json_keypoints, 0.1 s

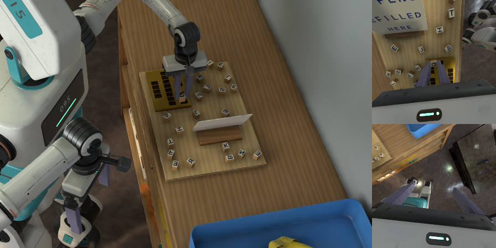R 316 -196 310, 0 0 -100, 0 -100 0, 128. L 320 400 78, 0 -1 -100, -79 -61 1, 21. Base. Camera 706 -800 1507, -18 60 -78, 93 37 7
{"right": {"points": [315.9, -196.5, 430.1, 315.9, -122.3, 310.2, 315.9, -270.3, 310.0]}, "left": {"points": [319.8, 401.6, 198.4, 303.7, 387.7, 78.5, 336.0, 412.8, 78.3]}, "base": [0.0, 0.0, 0.000]}

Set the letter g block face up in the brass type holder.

{"right": {"points": [316.4, -196.6, 430.0, 316.4, -122.6, 310.0, 316.4, -270.6, 309.9]}, "left": {"points": [323.7, 419.1, 194.4, 315.3, 413.0, 74.4, 331.8, 424.5, 74.4]}, "base": [-0.1, 0.0, 0.000]}
